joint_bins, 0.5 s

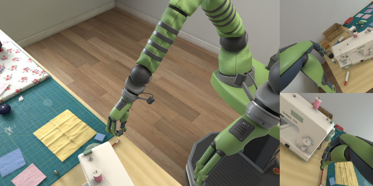R joints -25 37 -30 107 -32 -1 28, 703 -215 234, 6 0 -100, 100 6 6, 15, tips 15 25 147, 23 55 144, 6 56 144. L joints -18 14 -2 93 -37 45 30, 653 191 503, 0 0 -100, -100 0 0, 118, tips 15 27 141, 23 -110 144, 6 -110 144. Torso joints 528. Camera 973 336 1041, -39 -59 -70, -82 58 -3

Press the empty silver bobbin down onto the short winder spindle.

160 120 189 74 131 194 108 1 128 128 128 128 128 128 128 128 128 128 128 128 128 128 128 128 255 128 128 128 128 128 128 128 128 128 128
